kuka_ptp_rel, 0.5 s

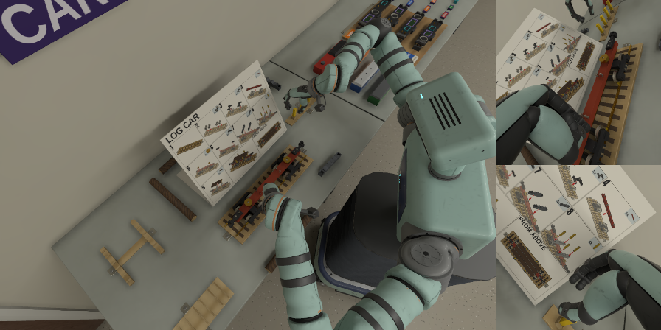R joints 107 81 -67 130 109 -111 125, 501 -212 988, 3 0 -100, 96 -27 3, 28, tips 13 19 104, 20 59 106, 6 60 106. L joints 87 77 -44 117 124 -82 29, 494 153 992, 0 0 -100, -53 85 0, 0, tips 18 -37 67, 15 -40 105, 5 -37 62. Torso joints 136. Base. Camera 451 435 1711, 17 -46 -87, -96 -28 -4

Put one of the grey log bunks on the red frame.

R: PTP_REL {A1 2.03, A2 14.14, A3 -7.56, A4 2.08, A5 8.89, A6 -12.31, A7 22.29}
R: GRIP(27.7)
L: PTP_REL {A1 -0.03, A2 -0.11, A3 -0.05, A4 -0.20, A5 -0.01, A6 -0.03, A7 -0.11}
